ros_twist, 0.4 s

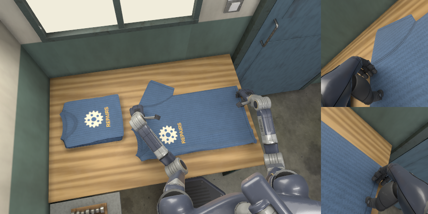R 601 -320 25, 0 0 -100, 100 0 0, 45, tips 15 17 124, 21 77 126, 4 77 126, -12 78 122, -28 79 110. L 599 287 21, -1 0 -100, -100 0 1, 45, tips 15 -17 124, 21 -77 125, 4 -77 125, -13 -77 122, -27 -80 110. Base. Camera 103 273 1314, 38 -8 -92, -16 -99 2

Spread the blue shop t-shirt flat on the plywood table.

right_twist: {linear: {x: 0.000, y: 0.000, z: -0.007}, angular: {x: 0.00, y: 0.00, z: 0.00}}
right_gripper: {position: 0.045}
right_thumb: {thumb_x: 0.000, thumb_y: 0.000, thumb_z: 0.000}
right_index: {index_x: 0.000, index_y: 0.000, index_z: 0.000}
right_middle: {middle_x: 0.000, middle_y: 0.000, middle_z: 0.000}
right_ring: {ring_x: 0.000, ring_y: 0.000, ring_z: 0.000}
right_little: {little_x: 0.000, little_y: 0.000, little_z: 0.000}
left_twist: {linear: {x: 0.000, y: 0.001, z: -0.015}, angular: {x: 0.00, y: 0.00, z: 0.00}}
left_gripper: {position: 0.045}
left_thumb: {thumb_x: 0.000, thumb_y: 0.000, thumb_z: 0.000}
left_index: {index_x: 0.000, index_y: 0.000, index_z: 0.000}
left_middle: {middle_x: 0.000, middle_y: 0.000, middle_z: 0.000}
left_ring: {ring_x: 0.000, ring_y: 0.000, ring_z: 0.000}
left_little: {little_x: 0.000, little_y: 0.000, little_z: 0.000}
cmd_vel: {linear: {x: 0.000, y: 0.000}, angular: {z: 0.000}}
